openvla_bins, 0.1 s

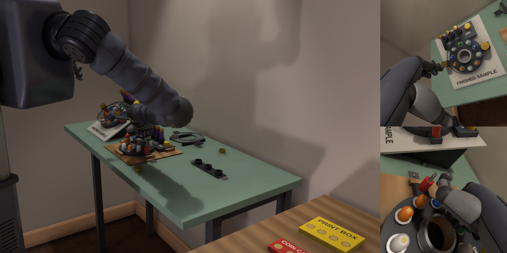R -210 74 1502, 0 88 47, 2 -47 88, 0, tips 55 91 68, 20 42 64, 4 39 65, -10 38 58, -24 37 54. L -521 -203 1532, -1 96 29, -66 22 -72, 96, tips 15 12 123, 21 -106 124, 4 -106 125, -13 -107 122, -28 -104 102. Base. Camera 526, 1 -96 -29

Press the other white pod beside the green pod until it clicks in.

121 124 128 128 128 128 0 128 128 128 128 128 128 129 129 127 128 128 128 128 128 128 128 128 128 128 128 128 255 128 128 128 128 128 128 128 128 128 128 128 128 128 128 128 128 128 128
